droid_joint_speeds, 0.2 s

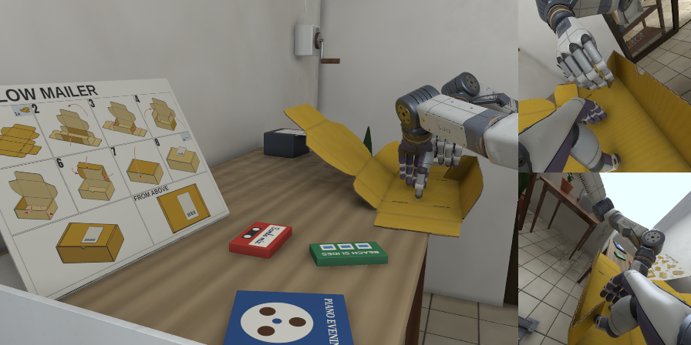R joints 39 36 -38 103 88 -73 -44, 494 -77 845, 2 25 -97, 6 97 25, 31, tips 14 24 124, 21 70 125, 4 70 125, -12 70 122, -28 72 109. L joints 59 25 -63 82 84 -68 -41, 560 16 797, 1 -1 -100, -5 100 -1, 68, tips 14 -5 124, 21 -88 126, 4 -88 125, -12 -90 121, -27 -90 109. Torso joints 612. Base. Camera 483 1091 1079, 40 -89 -24, -91 -41 0

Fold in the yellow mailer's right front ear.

[0.00, -0.05, -0.11, 0.10, -0.09, -0.05, 0.02, 0.69, 0.000, 0.000, 0.000, 0.000, 0.000, 0.000, 0.000, 0.000, 0.000, 0.000, 0.000, 0.000, 0.000, 0.000, 0.000, 0.00, 0.00, 0.00, 0.00, 0.00, 0.00, 0.00, 0.29, 0.000, 0.000, 0.000, 0.000, 0.000, 0.000, 0.000, 0.000, 0.000, 0.000, 0.000, 0.000, 0.000, 0.000, 0.000, 0.000, 0.000, 0.000, 0.00]
